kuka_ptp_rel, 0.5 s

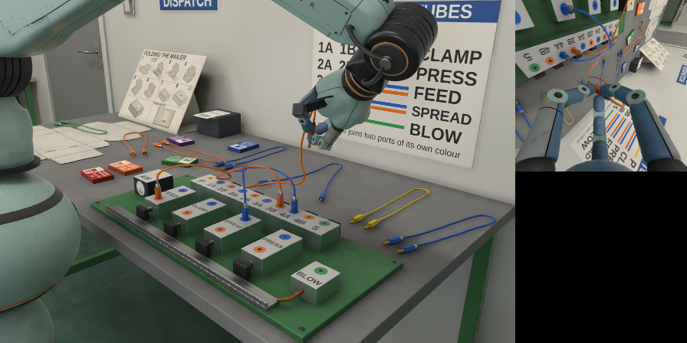R joints 70 52 66 44 97 -120, 309 -439 212, 42 66 -63, 59 33 74, 9, tips 0 -18 147, 10 1 145, -10 2 145. Torso joints 292. Base. Camera -382 -778 406, 78 52 -34, 55 -83 0

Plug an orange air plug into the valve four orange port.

PTP_REL {A1 1.96, A2 9.96, A3 2.81, A4 8.16, A5 -5.79, A6 -21.31}
GRIP(0.0)
